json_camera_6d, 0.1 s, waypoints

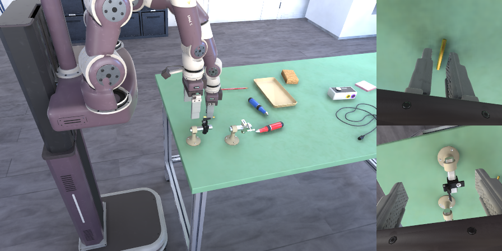R 11 -68 978, -3 77 64, -24 -63 74, 94. L 94 -56 1224, -2 77 64, -2 -64 77, 22. Base. Camera 766, 3 -77 -64
{"right": {"position": [0.011, -0.068, 0.978], "rotation": [-0.971, 0.128, -0.200, -0.236, -0.627, 0.742], "gripper": 0.094}, "left": {"position": [0.094, -0.056, 1.224], "rotation": [-0.999, -0.003, -0.032, -0.023, -0.640, 0.768], "gripper": 0.022}, "base": [0.000, 0.000, 0.000]}

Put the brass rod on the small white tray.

{"right": {"position": [0.011, -0.068, 0.978], "rotation": [-0.971, 0.129, -0.200, -0.236, -0.627, 0.743], "gripper": 0.094}, "left": {"position": [0.094, -0.052, 1.230], "rotation": [-0.999, -0.003, -0.033, -0.023, -0.641, 0.768], "gripper": 0.022}, "base": [0.001, 0.000, 0.000]}
